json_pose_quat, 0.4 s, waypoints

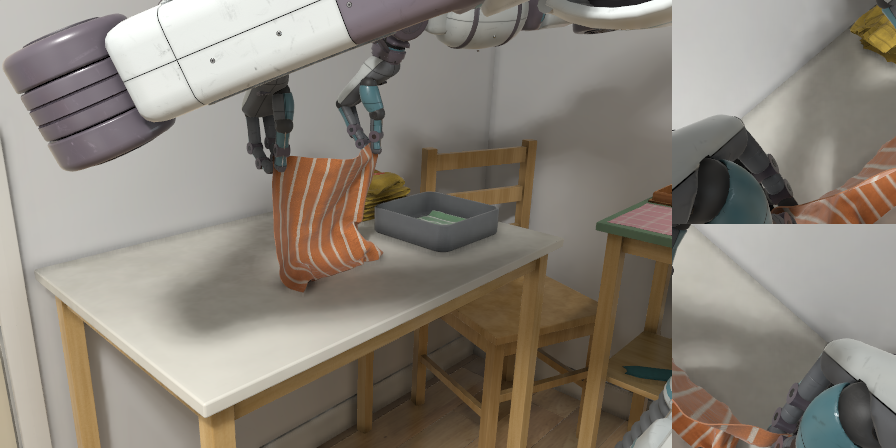R 589 -208 221, -29 -2 -96, 95 4 -29, 0, tips 21 49 154, 32 64 155, 6 61 154. L 615 24 222, -28 8 -96, -92 26 29, 0, tips 21 -52 151, 30 -67 154, 6 -66 152. Camera -117 753 439, 61 -73 -30, -77 -64 0
{"right": {"position": [0.589, -0.208, 0.221], "rotation": [0.102, -0.683, -0.716, 0.108], "gripper": 0.000, "thumb": [0.021, 0.049, 0.154], "index": [0.032, 0.064, 0.155], "middle": [0.006, 0.061, 0.154]}, "left": {"position": [0.615, 0.024, 0.222], "rotation": [0.088, 0.597, -0.789, -0.116], "gripper": 0.000, "thumb": [0.021, -0.052, 0.151], "index": [0.030, -0.067, 0.154], "middle": [0.006, -0.066, 0.152]}}

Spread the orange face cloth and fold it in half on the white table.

{"right": {"position": [0.614, -0.210, 0.194], "rotation": [0.101, -0.683, -0.716, 0.107], "thumb": [0.023, 0.069, 0.147], "index": [0.029, 0.050, 0.149], "middle": [0.007, 0.055, 0.151]}, "left": {"position": [0.641, 0.022, 0.195], "rotation": [0.087, 0.597, -0.789, -0.115], "thumb": [0.023, -0.062, 0.147], "index": [0.030, -0.058, 0.151], "middle": [0.006, -0.065, 0.152]}}
